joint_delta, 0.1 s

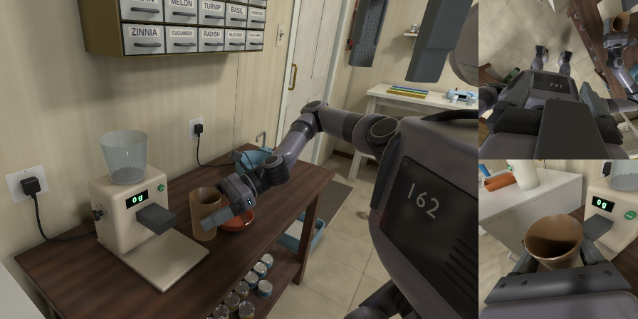R joints 48 83 -73 133 0 -37 -98, 464 -287 880, 89 23 -40, 26 -97 0, 71. L joints 162 -7 -113 56 -14 110 -119, 277 -33 1258, 0 0 -100, 0 -100 0, 94. Torso joints 293. Camera 490 253 1282, -18 -89 -43, -98 16 7

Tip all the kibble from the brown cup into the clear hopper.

R575442538493638378423490
